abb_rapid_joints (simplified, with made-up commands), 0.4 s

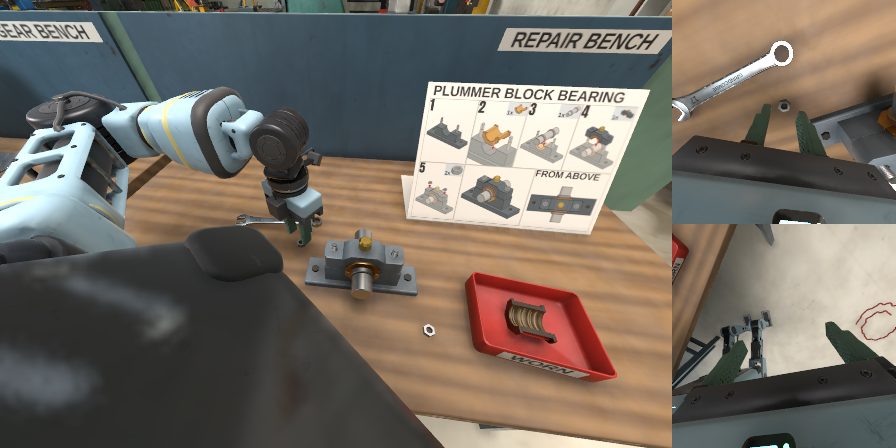R joints 45 115 18 124 129 -101 39, 310 -381 255, 0 0 -100, 0 -100 0, 110. L joints 129 82 -96 137 93 -91 61, 346 342 41, 0 -1 -100, 10 -100 1, 36. Torso joints 363. Base. Head 46 47. Camera 185 58 404, 47 50 -73, 72 -69 0
T_ROB_R: MoveAbsJ [44.5,115.2,18.1,123.9,129.5,-101.0,38.7], v10, fine, tool0;
T_ROB_R: g_MoveTo 110.0;
T_ROB_L: MoveAbsJ [129.1,82.4,-95.8,137.5,93.2,-90.8,60.6], v10, fine, tool0;
T_ROB_L: g_MoveTo 35.5;
Set_torso [362.6];
Set_base [0.0,0.0,0.0];
Set_head [46.3,46.7];

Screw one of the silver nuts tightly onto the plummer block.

T_ROB_L: MoveAbsJ [128.5,82.3,-96.1,137.5,92.5,-90.2,60.6], v10, fine, tool0;
T_ROB_L: g_MoveTo 30.5;
Set_base [0.0,-0.1,0.0];
